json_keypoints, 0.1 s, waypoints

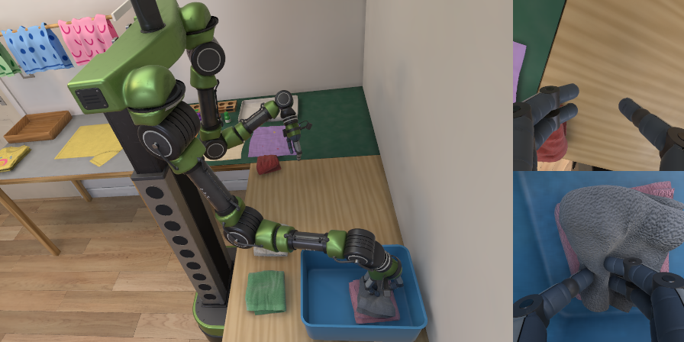R 606 -356 55, 0 0 -100, -100 0 0, 12, tips 0 -14 143, 12 14 145, -12 17 146. L 349 243 111, 3 -7 -100, 33 -94 7, 42, tips 0 30 145, 12 -29 147, -12 -29 147. Base. Camera 446 -897 1062, -18 73 -66, 98 9 -17
{"right": {"points": [606.4, -355.8, 175.1, 622.6, -356.2, 55.1, 590.4, -356.3, 55.1], "thumb": [0.0, -13.9, 143.4], "index": [11.5, 14.0, 145.1], "middle": [-11.5, 16.8, 146.2]}, "left": {"points": [346.2, 251.1, 230.2, 359.6, 213.7, 112.8, 339.0, 271.8, 108.2], "thumb": [0.0, 30.1, 145.3], "index": [11.5, -28.5, 146.6], "middle": [-11.5, -29.2, 146.7]}, "base": [0.0, 0.0, 0.000]}

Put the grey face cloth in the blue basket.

{"right": {"points": [608.4, -355.2, 194.9, 619.3, -355.7, 75.0, 598.8, -356.0, 74.8], "thumb": [0.0, -11.1, 142.3], "index": [11.5, 10.1, 144.1], "middle": [-11.5, 10.7, 144.2]}, "left": {"points": [346.9, 252.1, 229.6, 360.1, 214.1, 112.3, 339.2, 272.6, 107.5], "thumb": [0.0, 30.8, 145.4], "index": [11.5, -29.4, 146.8], "middle": [-11.5, -29.3, 146.7]}, "base": [-0.7, 0.0, 0.000]}
